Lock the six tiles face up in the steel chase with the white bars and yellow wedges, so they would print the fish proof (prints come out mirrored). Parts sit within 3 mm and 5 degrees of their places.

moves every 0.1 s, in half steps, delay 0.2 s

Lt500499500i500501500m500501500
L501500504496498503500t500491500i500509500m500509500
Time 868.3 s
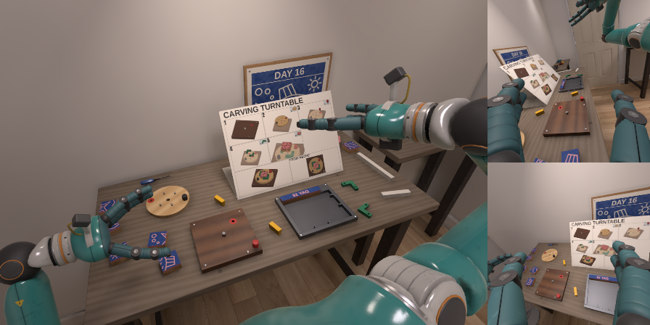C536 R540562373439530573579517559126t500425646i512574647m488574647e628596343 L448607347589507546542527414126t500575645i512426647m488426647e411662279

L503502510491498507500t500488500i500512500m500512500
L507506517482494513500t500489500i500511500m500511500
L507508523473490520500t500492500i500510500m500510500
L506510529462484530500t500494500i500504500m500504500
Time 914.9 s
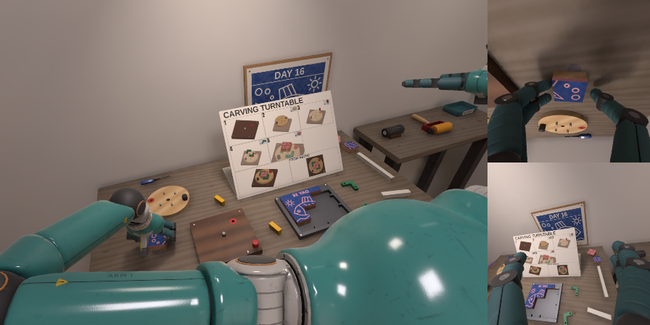C536 R609562414452530583588517545126t500425646i512574647m488574647e691596370 L431656374496593536401501488057t500541646i512468647m488467647e427572284

Lt500497500i500502500m500503500
Lt500493499i500505499m500505499
Lt500485497i500510498m500510498
Lt500480494i500515496m500514496
L500492500t500485496i500513497m500512497
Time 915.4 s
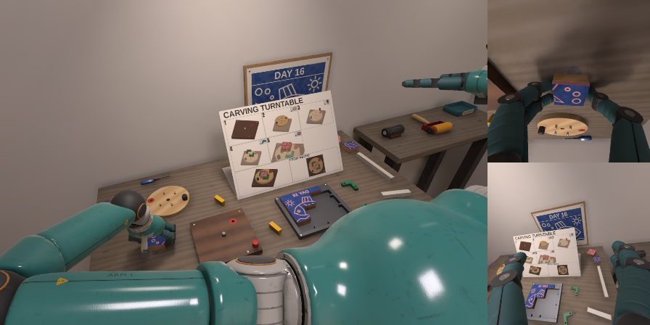C536 R609562414452530583588517545126t500425646i512574647m488574647e691596370 L431657374496593536401501487046t500533645i512471647m488470647e427573285

L502484502t500487497i500511498m500511498
L510472503502502500500t500491498i500509498m500508498
L521464505502506500500t500493499i500507499m500507499
L542456510504512499500t500494499i500506499m500505499
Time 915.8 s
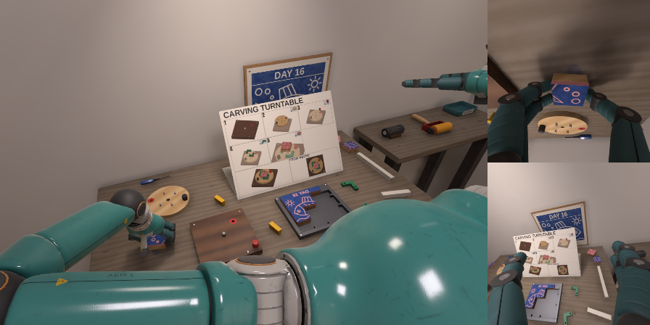C536 R609562414452530583588517545126t500425646i512574647m488574647e691596370 L431655374496593536401501487043t500531645i512471646m488471646e427573284

L563456517506520497500t500494499i500505499
L588460523509528495500t500495499
L607466527509532493500m500504499
L618472531507536493500
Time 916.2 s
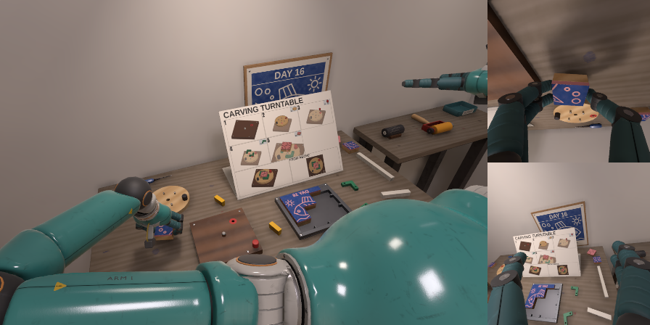C536 R609562414452530583588517545126t500425646i512574647m488574647e691596370 L440646377500592539400502496044t500532645i512471646m488471646e428571283

L626480534505540491500t500494499
L628486534503542492500m500505499
L631488535501540494500t500493498i500506499e480556610
L629492536501540496500
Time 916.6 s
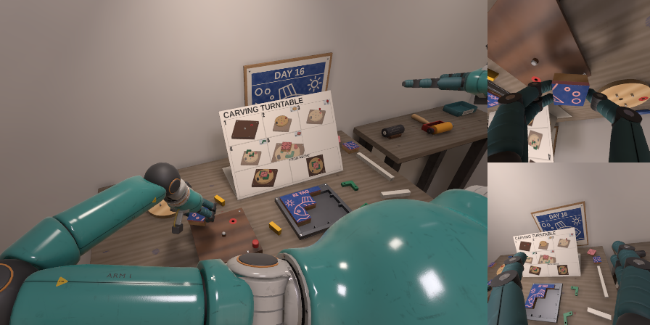C536 R609562414452530583588517545126t500425646i512574647m488574647e691596370 L465640383516590542403506523044t500532645i512471646m488471646e424577292

L631496535504540499500t500493499
L631500535506540501500t500492499m500506499
L631504535506540501500t500491499i500507499m500507499
L631506535507538505500e561532643
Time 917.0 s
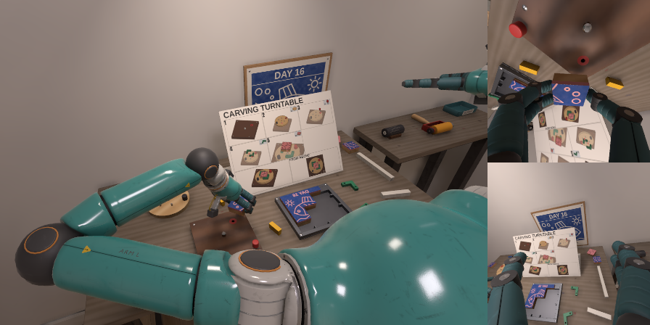C536 R609562414452531583588517545126t500425646i512574647m488574647e691596370 L494638391530588536414508551044t500532645i512471646m488471646e422590319

L633508537505538507500t500493498i500506499m500506499e581520642
L633508537503540510500t500494499i500505499m500504499e596514633
L629510536499540510500t500496499i500504499m500503499e604510618
L618512531497536510500i500503499
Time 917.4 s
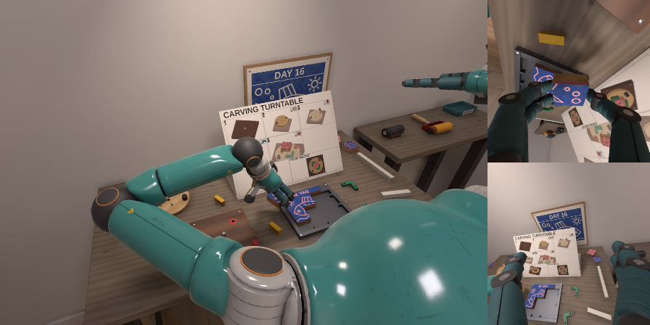C536 R609561414452530583588517545126t500425646i512574647m488574647e691596370 L522639399536588530433503574044t500532646i512471647m488471646e434598351

L603516527496532511500t500496499
L580518521495526507500t500494499i500505499m500504500
L557516516497518505500t500492498i500507499m500506499
L532514510498510502500t500491498m500507499
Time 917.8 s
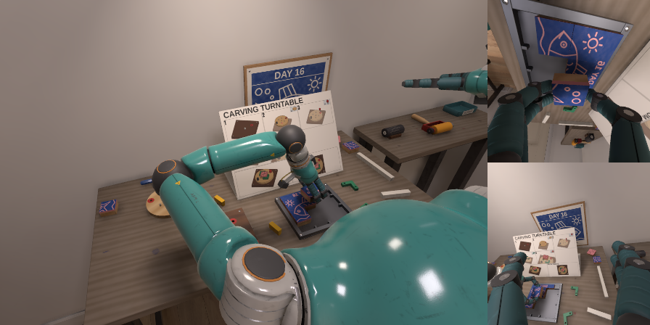C536 R609562414452531583588517544126t500425646i512574647m488574647e691596370 L548643406535592518455500590045t500532646i512471646m488471646e457599373

L515510504500506500500m500506499
L504506501500502500500t500493499i500506499
Li500505499m500505499
Lt500494499m500504499
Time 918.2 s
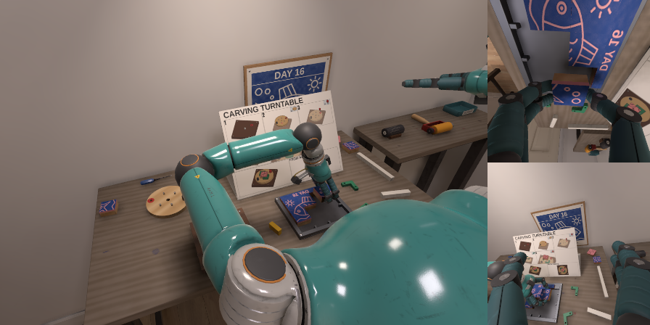C536 R609562414452530583588517545126t500425646i512574647m488574647e691596370 L556646409535593512465501593044t500532645i512471647m488471647e466601378

Lt500495499i500504499
hold
L499508496
L501520494t500494499
L501530494i500505499
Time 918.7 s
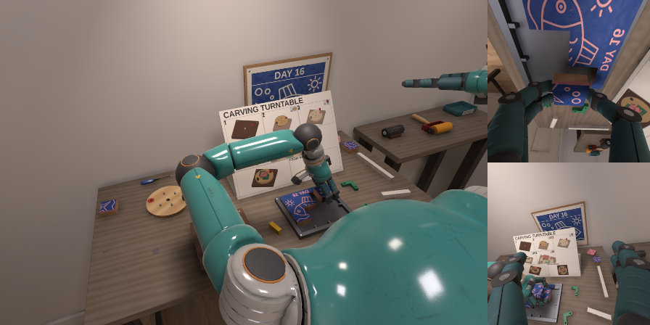C536 R609562414452530583588517545126t500425646i512574647m488574647e691596370 L556646409535593512464501593044t500532645i512471647m488471646e466601378

L501536496498500502500t500493499
L499530496
L498522498
L496514499
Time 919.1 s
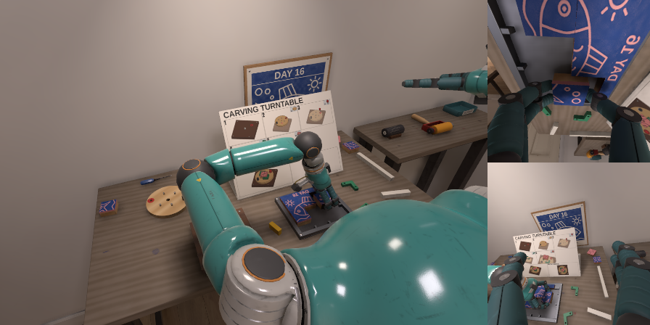C536 R609562414452530583588517545126t500425646i512574647m488574647e691596370 L557653407534593511465501594044t500532646i512471647m488471646e466604378

L498508500t500495499
L500504500i500504499
hold
hold
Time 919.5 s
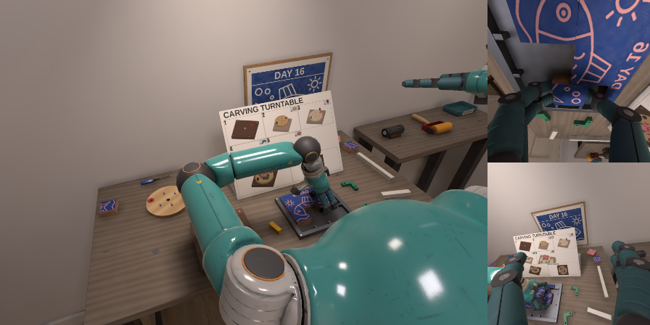C536 R609562414452530583588517545126t500425646i512574647m488574647e691596370 L556655407534593511465501593044t500532646i512471647m488471646e466606378

hold
Lt500497500i500502500m500502500
Lt500499500i500500501m500501500
Lt500501500i500498500m500498500
Lt500503500i500497500m500497500
L498500502t500503500m500497500
Li500497500m500497500
L500500500t500501500
hold
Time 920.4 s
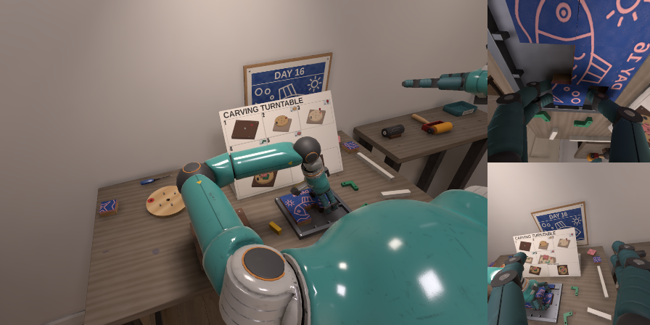C536 R609562414452530583588517545126t500425646i512574647m488574647e691596370 L556656407534593511465501594050t500535646i512468647m488468647e466606378

hold
hold
L500498500504498501500
L500496498513494504500
L497492496524490509500
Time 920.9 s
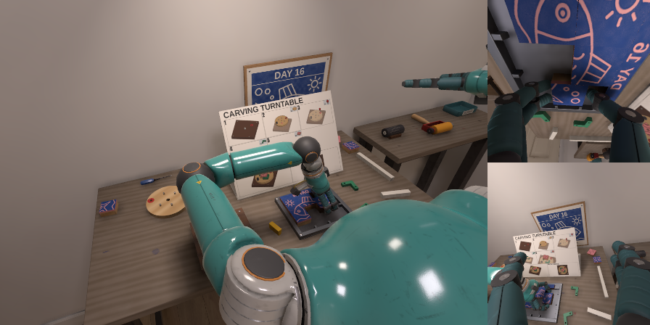C536 R609562414452530583588517545126t500425646i512574647m488574647e691596370 L556656407534593512464501593053t500536646i512466647m488466647e466606378

L497490494534486513500
L496492499532488511500
L495494509519492507500e509482505
L491498520508496503500
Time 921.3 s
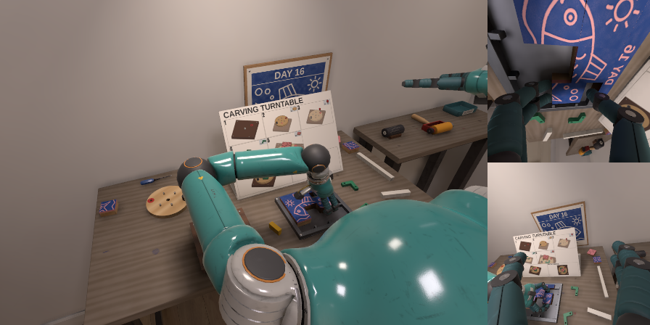C536 R609562414452530583588517545126t500425646i512574647m488574647e691596370 L556654407525591532458480588053t500536646i512466647m488466647e466603378

L490500528
L489502524
L492500517
hold
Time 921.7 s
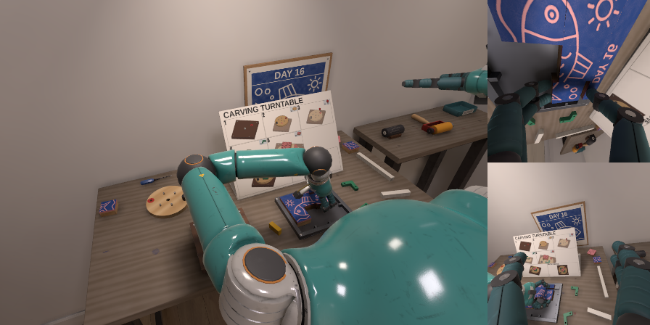C536 R609562414452530583588517545126t500425646i512574647m488574647e691596370 L554653411522590538456474586053t500536646i512466647m488466647e467601378

L500498500
L502492498
L501482496
L501474496
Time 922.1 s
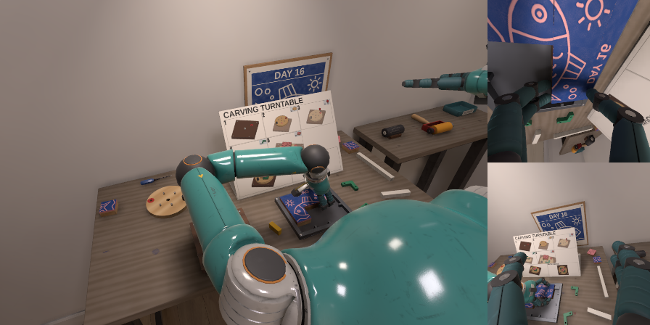C536 R609562414452530583588517545126t500425646i512574647m488574647e691596370 L553653413522590538456474586053t500536646i512466647m488465647e466601378

L501474496
L502480498
hold
hold
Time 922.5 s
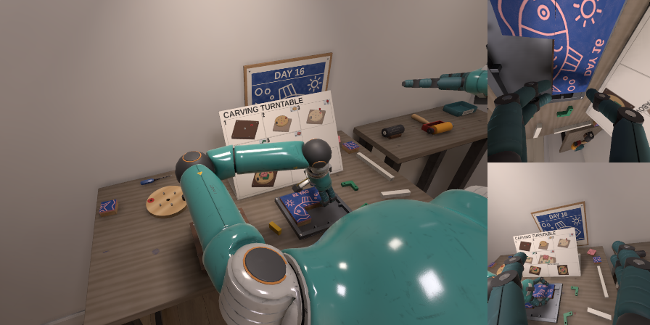C536 R609562414452530583588517545126t500425646i512574647m488574647e691596370 L553648412522590538456474586053t500536646i512466647m488466647e466598378

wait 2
R500500502498502502500
R503502506493504509500
R506504511488506514500e499508508
R509508517485508518500e497512510
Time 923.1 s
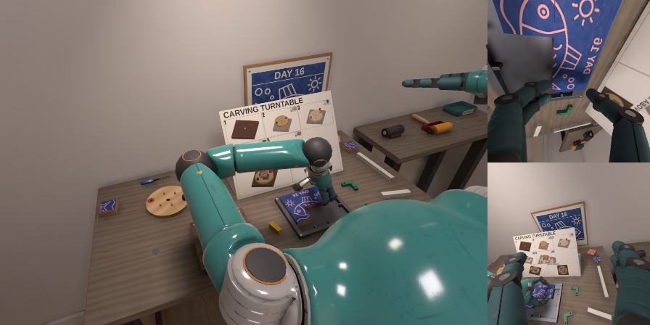C536 R609562414453530583588517544126t500425646i512574647m488574647e691596370 L553647412522590538456474586053t500536646i512466647m488466647e466598378

R507508521481512525500e497510510
R510510525476514530500e496508511
R510514527473516534500e496514513
R511518533469520539500e494516517
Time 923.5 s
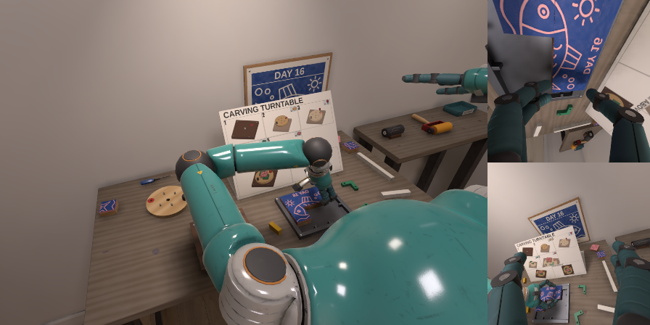C536 R611563418453533582587535536126t500425646i512574647m488574647e690598372 L553647412522590538456474586053t500536646i512466647m488466647e466598378

R511522537464524544500e493514519
R512522539462526546500e491514520 Le500502500
R510528541458528547500e489518522 Le500492500
R508530543457530549500e488518526
